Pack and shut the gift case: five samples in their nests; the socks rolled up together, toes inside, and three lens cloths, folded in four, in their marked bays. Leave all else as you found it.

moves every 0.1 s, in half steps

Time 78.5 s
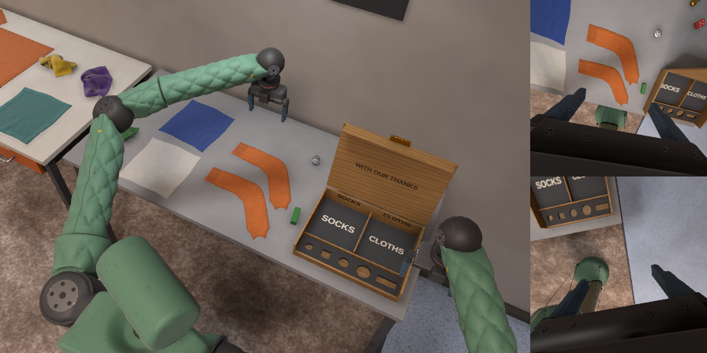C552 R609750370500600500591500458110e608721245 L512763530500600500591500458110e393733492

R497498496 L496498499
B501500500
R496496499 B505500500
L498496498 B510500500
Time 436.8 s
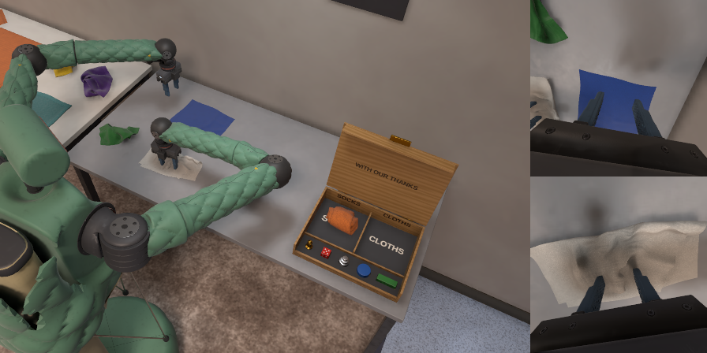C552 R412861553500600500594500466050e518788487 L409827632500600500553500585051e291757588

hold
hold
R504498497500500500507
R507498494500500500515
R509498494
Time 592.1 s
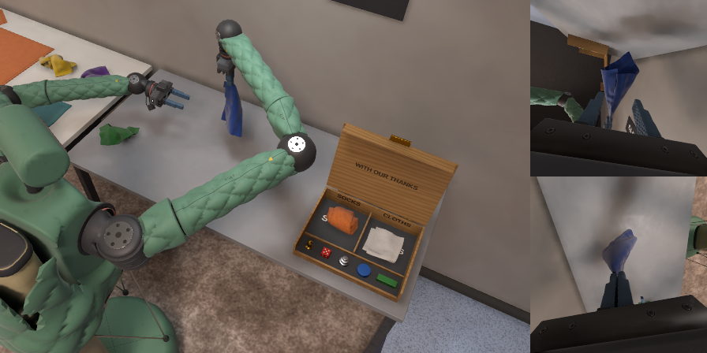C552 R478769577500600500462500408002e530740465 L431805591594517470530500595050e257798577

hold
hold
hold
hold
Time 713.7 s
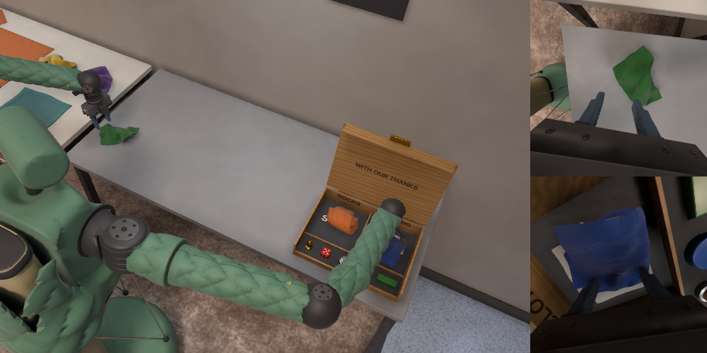C552 R618858460500600500439500421070e543771362 L344830582500600500557500582049e224742560

R498486498
R498476498
R498462498
R498452498
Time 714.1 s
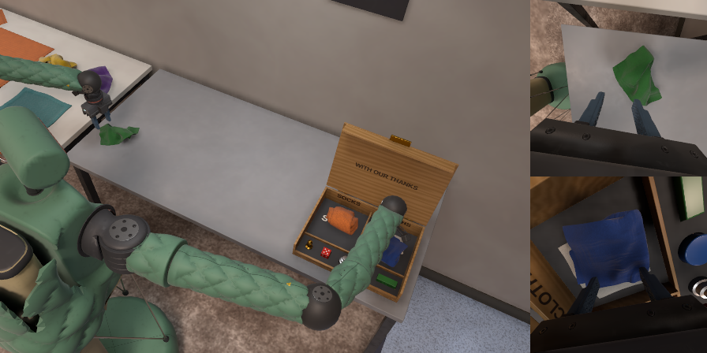C552 R618853460500600500439500421070e542771361 L344830582500600500557500582049e224742560

R495444495505496497500
R492440491511490494497
R491440486516486489500
R490444484520482488500
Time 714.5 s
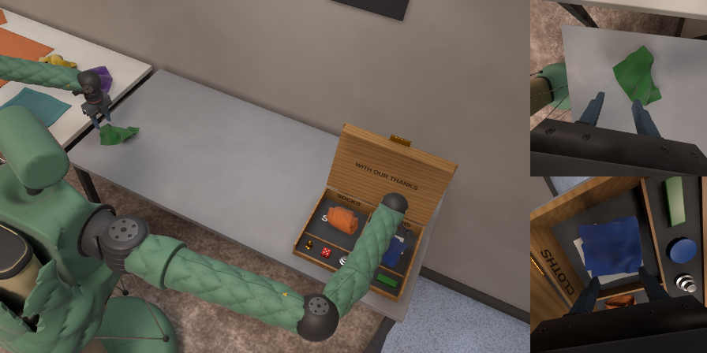C552 R617841458506599509445510417067e540769353 L344830582500600500557500582049e224742560

R490450484518482488500
R491456488516486490500
R494464491512490491500
R494476493509492494500
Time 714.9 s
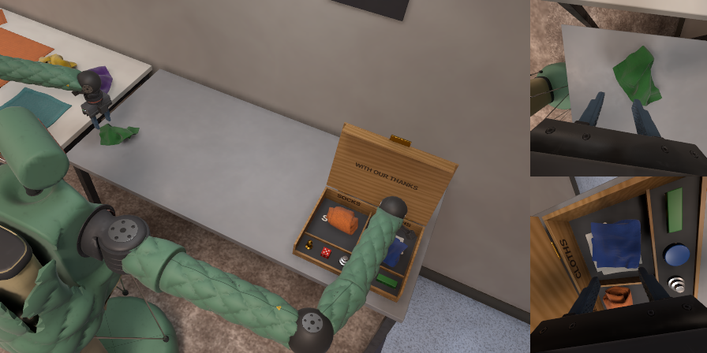C552 R616833456511597520454523414067e535768343 L344830582500600500557500582049e224742560

R495486497504494497497
R496492499502498500500
hold
hold
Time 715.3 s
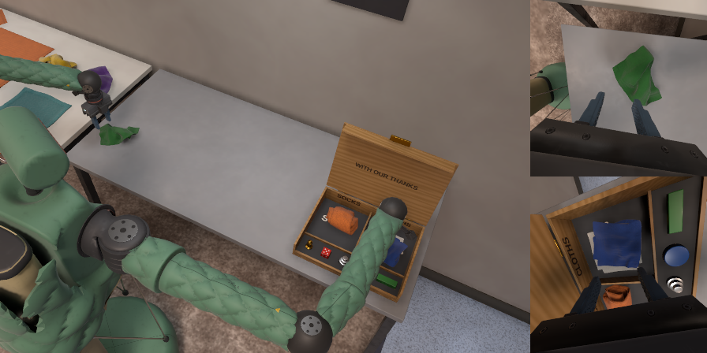C552 R615833455511597521456524413064e534768342 L344830582500600500557500582049e224742560

R498496498
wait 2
R484492503498498500500 L496502499
R468486511498496500500e505506505 L494506499
R445480520498494500500e502506502 L492512500500502500500
